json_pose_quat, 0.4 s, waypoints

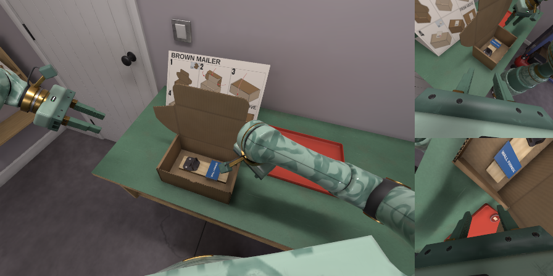R 370 -190 129, 24 -16 -96, 86 49 13, 58. L 503 240 260, 0 -74 -67, -100 0 1, 44. Base. Camera 102 -12 635, 62 -10 -78, -15 -99 0
{"right": {"position": [0.370, -0.190, 0.129], "rotation": [0.145, 0.505, 0.851, -0.009], "gripper": 0.058}, "left": {"position": [0.503, 0.240, 0.260], "rotation": [0.289, 0.650, -0.644, 0.283], "gripper": 0.044}, "base": [0.000, 0.000, 0.000]}

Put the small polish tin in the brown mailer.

{"right": {"position": [0.339, -0.265, 0.121], "rotation": [0.087, 0.681, 0.726, 0.023]}, "left": {"position": [0.504, 0.240, 0.260]}}
